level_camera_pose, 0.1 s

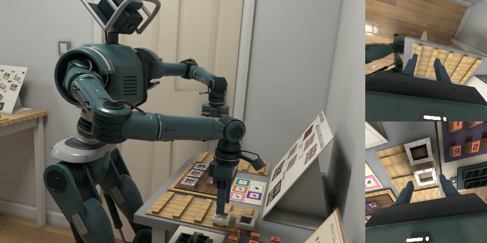R 135 422 885, 0 100 0, -30 0 -95, 66. L 157 376 1475, 0 100 1, 96 0 -29, 43. Base. Camera 1282, 1 22 98, 100 -6 0
R534605471500600500470500405066 L539594619500600501596500471043 B500500500

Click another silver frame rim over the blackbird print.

R534607472500600500469500405066
